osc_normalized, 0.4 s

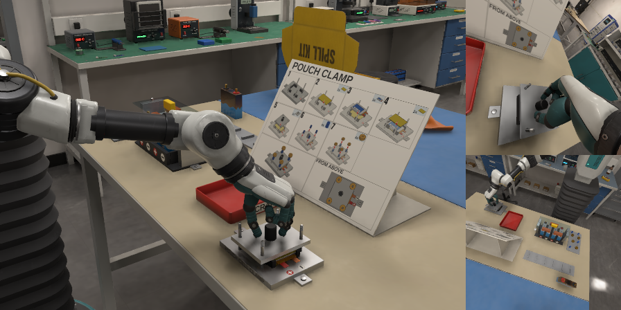R 391 -671 55, 0 -1 -100, 85 -52 1, 17, tips 15 24 124, 15 69 125, 7 44 71, -10 41 61, -21 40 56. Base. Camera -69 -1230 514, 52 76 -40, 82 -57 -1

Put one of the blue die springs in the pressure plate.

[-0.002, -0.005, 0.040, 0.000, 0.000, 0.000, 0.65, 0.000, 0.000, 0.000, 0.000, 0.000, 0.000, -0.003, 0.000, 0.007, 0.001, -0.003, 0.018, 0.003, 0.000, 0.006, 0.000, 0.000, 0.000]
